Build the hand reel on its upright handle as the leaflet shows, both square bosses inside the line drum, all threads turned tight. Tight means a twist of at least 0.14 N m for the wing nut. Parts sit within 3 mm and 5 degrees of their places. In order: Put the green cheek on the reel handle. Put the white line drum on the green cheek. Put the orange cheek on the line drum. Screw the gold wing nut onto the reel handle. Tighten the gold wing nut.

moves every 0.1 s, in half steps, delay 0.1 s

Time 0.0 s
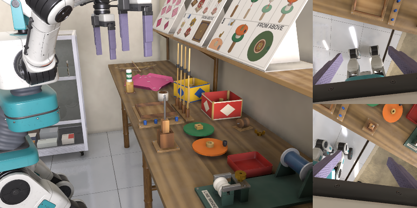C521 R481544479500600500556500417128e437503424 L443561558500600500556500417128e388507608

hold
B505500504
B517500514
B533501527
B546502538
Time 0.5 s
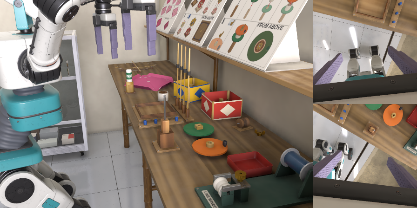C521 R485544484501600500558500419128e441503427 L445561562500600500558500419128e389507610

R505502507 B553502543
B552502543
L498500501 B546501538
B534501529
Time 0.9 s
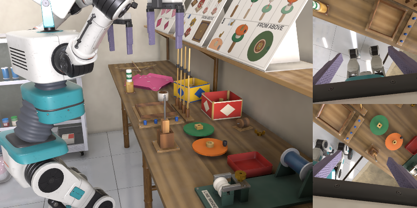C521 R507544515500600500568500427128e468503451 L457561587500600500568500427128e394507626

B519501516
R495498493 L498498494
hold
hold
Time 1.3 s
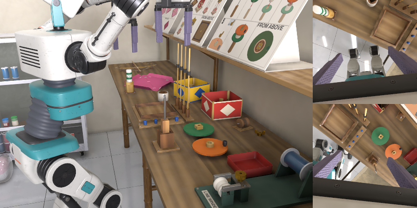C521 R512544526500600499571500430128e480503464 L459561596500600500571500430128e396507634

hold
hold
hold
hold
R500504500 L500504500
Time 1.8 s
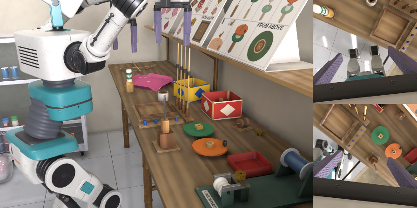C521 R512544525500600500571500429128e479503463 L459561595500600500571500430128e396507633

R500518500e500518500 L500518500e500518500
R500534500e500536500 L500534500e500536500
R500546500e500544500 L500546500e500544500
R500550500e501546497 L500550500e501544502
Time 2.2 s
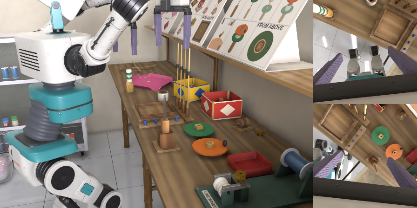C521 R512550525500600500571500429128e480510462 L459567595500600500571500430128e396514634

R500548500e501544497 L500548500e501544502
R500538500e500540500 L500538500e500540500
R500520500e498528505 L500520500e499530496
hold
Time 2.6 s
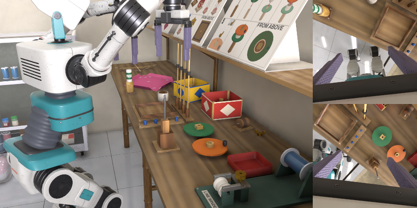C521 R512558525500600500571500429128e480517462 L459575595500600500571500430128e396521634

hold
hold
hold
R500502500
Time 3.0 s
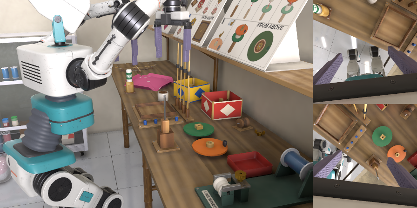C521 R512559525500600500571500429128e479518463 L459576595500600500571500430128e396522633

R502506499500502500500
R508514497500504500500
R515532495502508499500
R524552490503514497500
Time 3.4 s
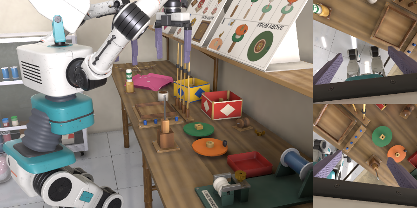C521 R513560525500600500570500428128e480519462 L459576595500600500571500430128e396522633

R535572486503518497460
R543592483503524497460
R548604481502526495460
R550608478502528495500e520564472
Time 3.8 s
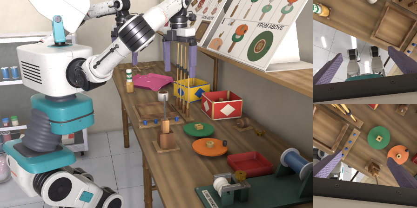C521 R520576522502600502559500419128e484528457 L459576595500600500571500430128e396522633

R552608478502528495460e517564475
R552604478502528495460e515560482
R547594482502526495477
R537580485501520496500
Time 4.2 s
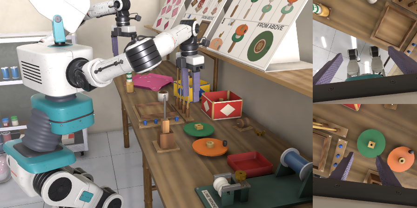C521 R531600517506600503541500409052e488543452 L459576595500600500571500430128e396522634

R524560490499514496500
R513540495499508498500
R506522498
hold
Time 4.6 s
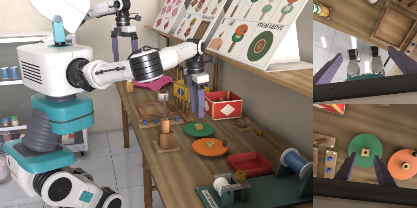C521 R537614515508600502530500405050e489549451 L459576595500600500571500430128e396522633

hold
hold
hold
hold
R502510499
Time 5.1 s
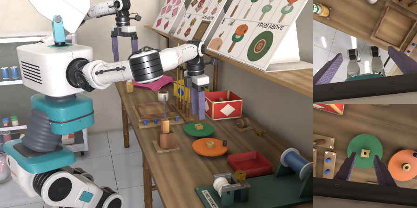C521 R537615515508600503530500405050e489549451 L459576595500600500571500430128e396522633

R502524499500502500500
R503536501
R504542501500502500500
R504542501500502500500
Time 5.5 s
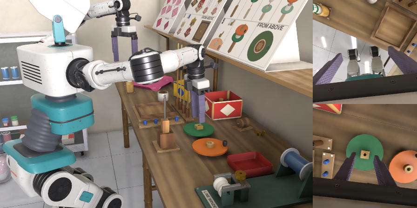C521 R537619515508600502529500404050e490550451 L459576595500600500571500430128e396522633

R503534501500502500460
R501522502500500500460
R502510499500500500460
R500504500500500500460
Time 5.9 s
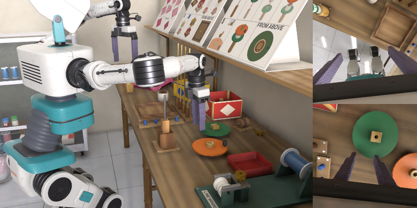C521 R538626515508600502528500404044e491552451 L459576595500600500571500430128e396522633

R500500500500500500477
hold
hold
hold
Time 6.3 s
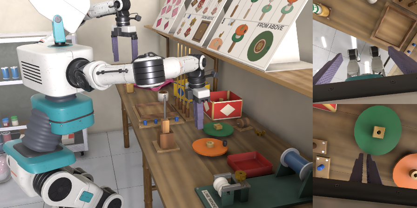C521 R538627515508600502528500404010e491553451 L459576595500600500571500430128e396522633

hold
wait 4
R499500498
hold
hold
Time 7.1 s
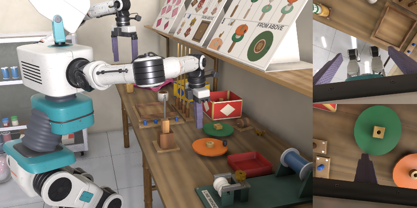C521 R538627514508600502528500404000e491552451 L459576595500600500571500430128e396522633

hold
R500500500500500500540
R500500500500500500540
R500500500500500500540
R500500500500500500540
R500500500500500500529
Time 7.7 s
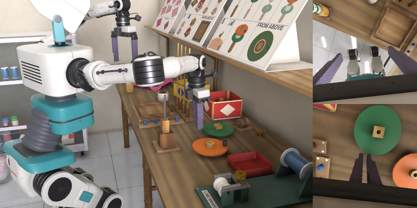C521 R538627514508600502528500404032e491552451 L459576595500600500571500430128e396522633

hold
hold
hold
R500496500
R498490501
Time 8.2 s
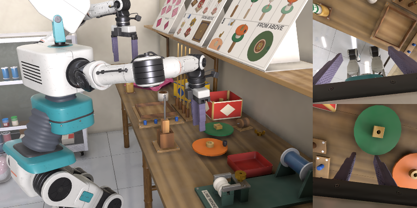C521 R538627514508600502528500404050e491552451 L459576595500600500571500430128e396522633

R498480501
R497468499
R497460499
R497460499
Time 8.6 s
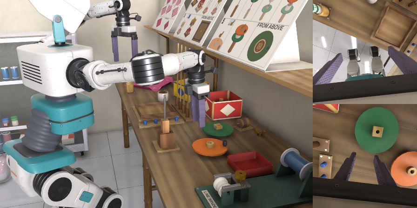C521 R538621514508600502528500404050e490551451 L459576595500600500571500430128e396522633

R497466499
R497476499
R497486499
hold
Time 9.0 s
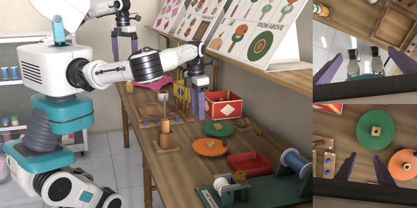C521 R537615514508600502528500404050e489549450 L459576595500600500571500430128e396522633

hold
hold
R508500499502500495500
R521500499503500490500
R537500498504500482500
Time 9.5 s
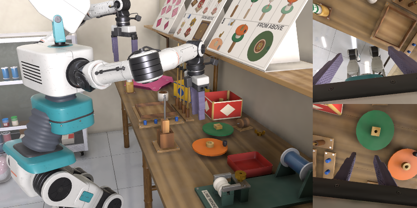C521 R538614514509600503528500404050e489548450 L459576595500600500571500430128e396522633

R549504496508498474500
R554502496509498471500
R552498497509500471500
R539498497507500478500
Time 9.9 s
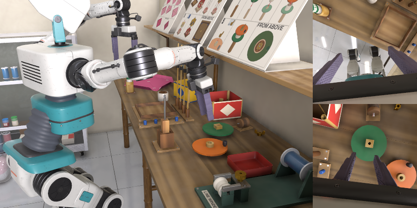C521 R547615513526596508529500404050e485546448 L459576595500600500571500430128e396522633

R525498498504500488500
hold
R504500499499500498500
hold
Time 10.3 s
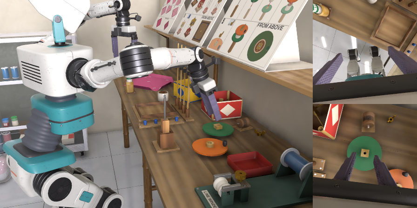C521 R553615513536593511529500404050e483544446 L459576595500600500571500430128e396522633

R500500500
R501502502
R505510502
R509522501
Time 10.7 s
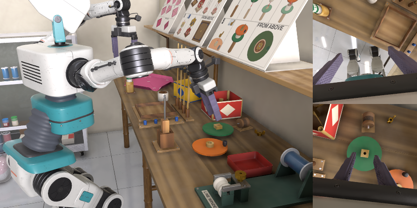C521 R554615513536592511529500404050e483545447 L459576595500600500571500430128e396522633

R512534504
R515540506
R515538506
R512530504502500499460
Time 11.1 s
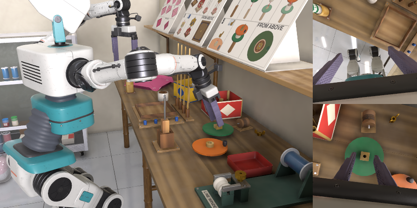C521 R556622514536593511529500404050e486548448 L459576595500600500571500430128e396522633

R509518501501500497460
R504510501500500500460
hold
R500500500500500500460
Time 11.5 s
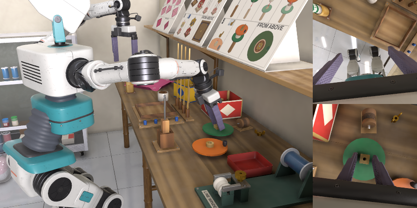C521 R558626514536592511529500404031e488550448 L459576595500600500571500430128e396522633

R499500498499500498474
hold
R500500500
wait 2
R497490499500504500500
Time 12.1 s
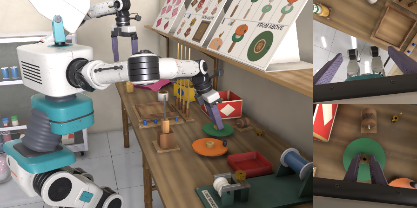C521 R558626514537592511529500404025e488550448 L459576595500600500571500430128e396522633

R492478496500508500500
R481460488500520500500
R466446480500536500500
R454428476500550500500
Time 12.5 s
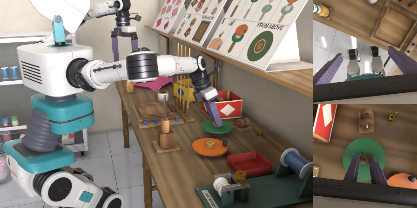C521 R556622513538592508521500402025e486547448 L459576595500600500571500430128e396522633

R441416472501562502500
R435406472501568502500
R434402474499568503500
R433400477499568503500e479434524
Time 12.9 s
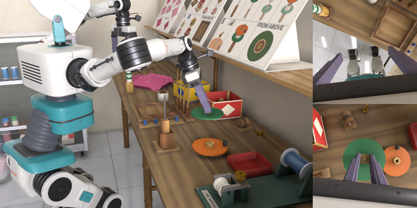C521 R544603507538592492477501403025e481538448 L459576595500600500571500430128e396522633

R430402476501568502500
R422406470500568500500
R417416463501568502500 L500500500
R411434451501566502500
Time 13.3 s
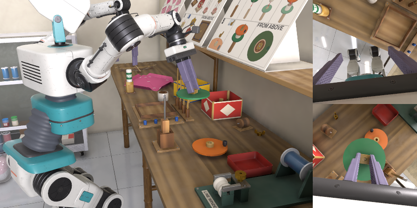C521 R526580500528592472428501431025e471521453 L459576595500600500571500430128e396522633

R408456443501562502500
R419480443499554503500
R436500450499542503500e449494482
R458512466501526502500
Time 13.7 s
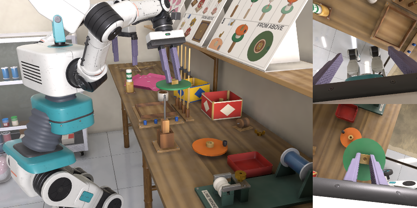C521 R510572490515592464407501464025e461518450 L459576595500600500571500430128e396522633

R476512481501514502500
R491508493
hold
hold
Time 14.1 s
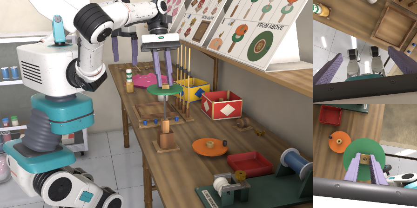C521 R503574485510592463403500476025e455518448 L459576595500600500571500430128e396522634

hold
R497504497500498500500
R494510496500496500500
R496516495
R499524498
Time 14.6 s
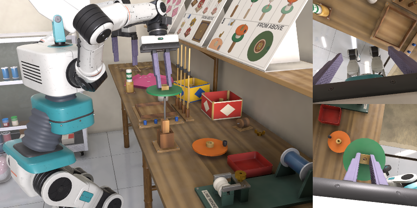C521 R503575485510592463403500475025e455519447 L459576595500600500571500430128e396522634

R500542500
R500568500
R500598500
R509506497501500502500
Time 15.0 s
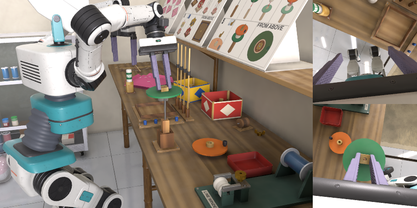C521 R502576485514591462403504475025e455520446 L458576595501600500571499430128e396522634

hold
hold
hold
R499498498499500498500
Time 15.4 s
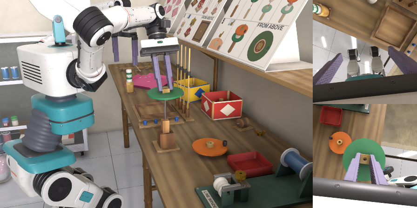C521 R504577484513592462403504475025e455520446 L459576595500600500571500430128e396522633

hold
R501500502498502501500
R499502504495502504500
R499502504493502505500
